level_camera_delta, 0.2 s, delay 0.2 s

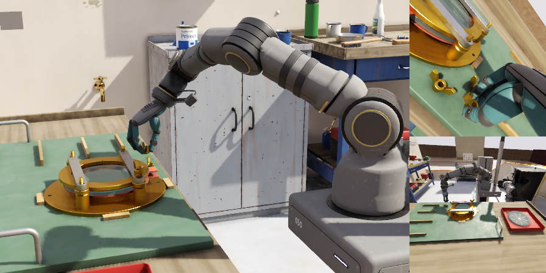R -146 424 1331, -1 100 0, -94 -1 -33, 10, tips 13 26 104, 18 48 105, 3 49 105. Base. Camera 476, 0 29 96, 100 1 0

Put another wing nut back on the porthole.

R485425454500497501490t501511497i499494498m500495498 B500500500
